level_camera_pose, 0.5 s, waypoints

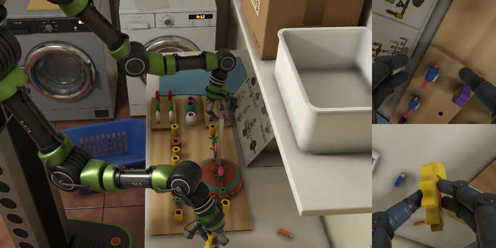R 72 1061 723, 12 99 11, -71 0 71, 11, tips 0 -15 146, 12 11 147, -12 14 146. L 151 1151 1383, 30 96 -1, -86 26 -45, 59, tips 0 39 145, 12 -38 147, -12 -38 146. Base. Camera 1233, 0 66 75, 100 0 0
R518765431512599511429500571011t500500500i500500500m500500500 L538788596530596499414526455059t500500500i500500500m500500500 B500500500

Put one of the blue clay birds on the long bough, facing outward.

R518765431512599511429500571000t500522490i500487495m500482492 L537788601516599502423514438060
